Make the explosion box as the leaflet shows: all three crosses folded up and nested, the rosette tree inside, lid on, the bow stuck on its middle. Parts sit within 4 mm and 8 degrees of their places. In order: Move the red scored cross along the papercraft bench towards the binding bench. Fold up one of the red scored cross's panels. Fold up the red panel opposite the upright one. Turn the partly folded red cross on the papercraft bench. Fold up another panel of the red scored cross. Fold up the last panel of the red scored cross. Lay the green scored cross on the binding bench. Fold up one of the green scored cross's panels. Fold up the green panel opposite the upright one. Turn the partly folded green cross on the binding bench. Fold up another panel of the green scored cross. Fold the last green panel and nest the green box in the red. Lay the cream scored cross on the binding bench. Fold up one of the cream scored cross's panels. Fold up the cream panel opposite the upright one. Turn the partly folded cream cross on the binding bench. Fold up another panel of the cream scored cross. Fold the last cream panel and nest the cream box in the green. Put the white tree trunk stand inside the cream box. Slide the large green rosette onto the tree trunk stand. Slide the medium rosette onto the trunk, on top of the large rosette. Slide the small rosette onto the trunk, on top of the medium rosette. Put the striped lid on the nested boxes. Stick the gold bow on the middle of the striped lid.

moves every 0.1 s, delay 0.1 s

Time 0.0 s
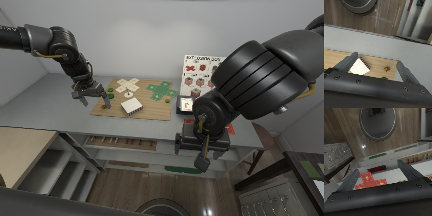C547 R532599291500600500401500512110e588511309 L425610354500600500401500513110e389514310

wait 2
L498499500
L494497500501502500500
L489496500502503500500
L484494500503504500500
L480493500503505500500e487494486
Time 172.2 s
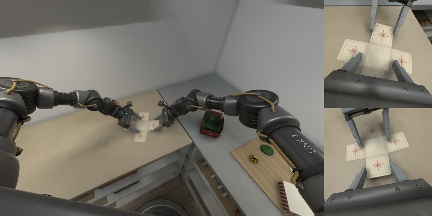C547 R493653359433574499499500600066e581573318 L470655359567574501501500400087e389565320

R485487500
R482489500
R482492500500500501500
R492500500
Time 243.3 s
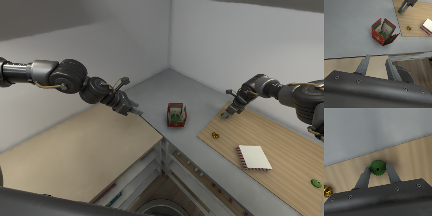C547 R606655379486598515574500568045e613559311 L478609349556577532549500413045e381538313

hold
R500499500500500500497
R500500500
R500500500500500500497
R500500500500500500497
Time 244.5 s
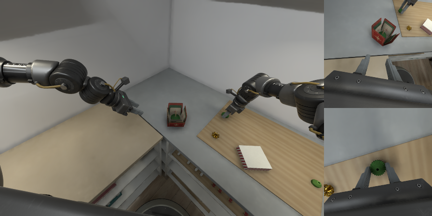C547 R606653379486598515574500568042e614557310 L478609349556577532549500413045e381538312

R453462492500499500500
R442472489
R434480487500498500500
R434482487
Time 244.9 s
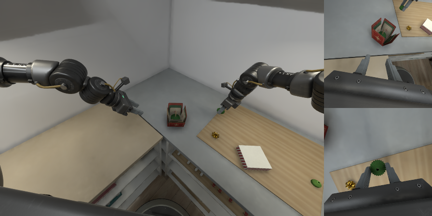C547 R591640376486598515573500568042e615547310 L478609349556577532549500413045e381538313

R434483487
R434482488500499500500
R434482487
R434482487499498500500
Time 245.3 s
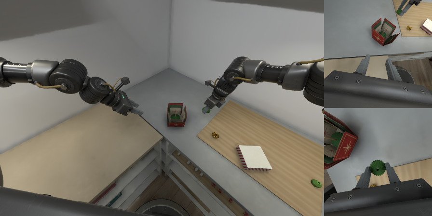C547 R565633371486598515572500569042e608542313 L478609349556577532549500413045e381538313

R434482487
R436484488
R450494490500499501500
R467504493
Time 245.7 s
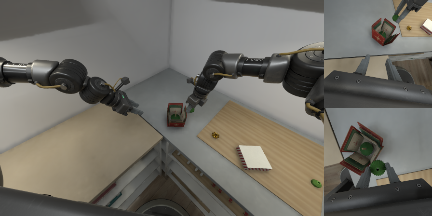C547 R540627365486598514571500570042e594538317 L478609349556577532549500413045e381538313

R485507497
hold
hold
hold
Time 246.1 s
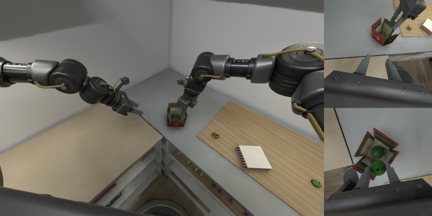C547 R531628364485598514571500571042e588539318 L478609349556577532549500413045e381538312

hold
hold
R491504509
R482508518
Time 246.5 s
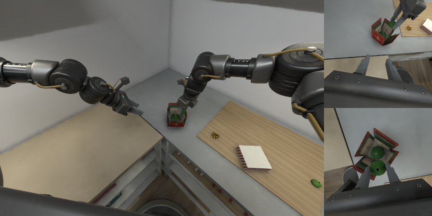C547 R532628364485598514571500571042e588540318 L478609349556577532549500413045e381538313

R480514519
R486517514
R494516506
R499511502
